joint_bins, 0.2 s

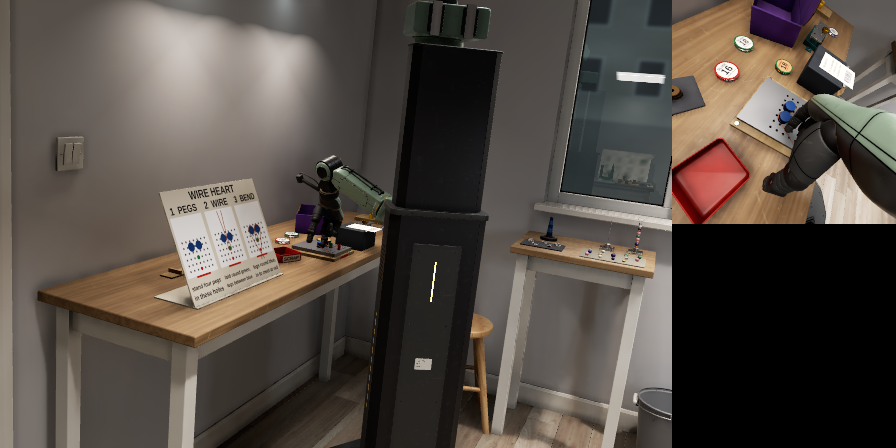R joints -50 -6 119 -19 -103 79, 355 263 65, -18 26 -95, 81 -50 -30, 59, tips 19 2 149, 20 109 150, 8 52 90, -13 48 80. Torso joints 764. Base. Camera -1837 470 581, 97 -12 -20, -10 -99 9

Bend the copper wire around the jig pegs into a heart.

128 127 126 128 131 129 131 128 128 128 128 128 128 128 128 128 128 128 128 128 128 128 128
